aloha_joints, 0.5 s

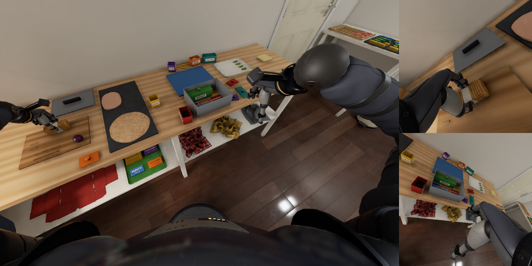R joints 76 60 -57 135 64 -97 67, 446 -210 250, 0 0 -100, 100 0 0, 96, tips 15 -12 123, 21 106 124, 4 106 125, -13 107 122, -28 104 102. L joints 77 66 -100 43 93 -35 15, 570 706 43, 0 0 -100, -83 -55 0, 33, tips 15 -22 124, 24 -70 126, 6 -70 125, -10 -40 61, -21 -40 55. Torso joints 711. Base. Camera 122 -3 572, 57 -3 -82, -5 -100 0
[1.342, 1.159, -1.747, 0.757, 1.631, -0.610, 0.260, 0.35, 0.015, -0.022, 0.124, 0.024, -0.070, 0.126, 0.006, -0.070, 0.125, -0.010, -0.040, 0.061, -0.021, -0.040, 0.055, 1.324, 1.041, -0.995, 2.361, 1.117, -1.695, 1.164, 1.00, 0.015, -0.012, 0.123, 0.021, 0.106, 0.124, 0.004, 0.106, 0.125, -0.013, 0.107, 0.122, -0.028, 0.104, 0.102, 0.711, 0.000, 0.000, 0.000]

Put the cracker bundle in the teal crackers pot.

[1.536, 1.225, -1.813, 0.861, 1.558, -0.730, 0.306, 0.20, 0.016, -0.029, 0.123, 0.023, -0.066, 0.125, 0.006, -0.068, 0.124, -0.010, -0.042, 0.058, -0.021, -0.041, 0.052, 1.326, 1.042, -0.993, 2.360, 1.121, -1.696, 1.163, 1.00, 0.015, -0.012, 0.123, 0.021, 0.106, 0.124, 0.004, 0.106, 0.125, -0.013, 0.107, 0.122, -0.028, 0.104, 0.102, 0.710, 0.000, 0.000, 0.000]
